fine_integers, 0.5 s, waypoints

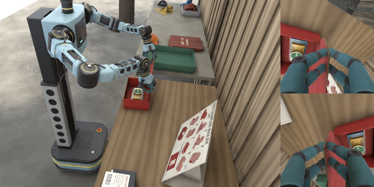R 551 -166 991, 27 21 -94, -91 37 -18, 0, tips 19 -8 130, 19 5 130, -19 8 130, -19 -4 130. L 551 162 991, 27 -22 -94, 92 36 18, 0, tips 18 7 131, 19 -6 130, -19 -9 130, -19 4 130. Base. Camera 528 -1197 1770, -2 78 -62, 100 7 6
55059,-16589,99095,-15968,22903,304,0,1858,-783,13021,1857,496,13000,-1857,839,13009,-1857,-449,12969,55119,16176,99080,16049,22794,-372,0,1846,658,13068,1857,-596,13005,-1857,-899,13008,-1857,390,12966,0,0,0

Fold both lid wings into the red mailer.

51670,-14803,99054,-8817,26480,-949,10,1804,1609,11565,1857,-2718,10561,-1857,-2476,10669,-1857,2624,10594,51778,14412,98997,8973,26382,921,0,1851,-1782,11532,1857,2676,10504,-1857,2415,10703,-1857,-2715,10571,-3,-1,1
